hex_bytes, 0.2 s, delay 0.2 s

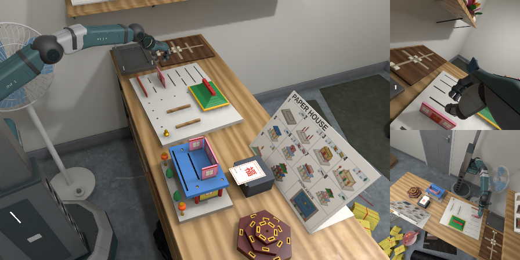R -162 765 1230, -8 97 23, 91 -2 41, 16, tips 15 31 125, 24 63 125, 7 63 125. Base. Camera 928, 1 72 70, 100 -1 0

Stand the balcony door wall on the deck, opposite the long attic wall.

79E7E19B8800800800D42800800800800800800800800800800800800
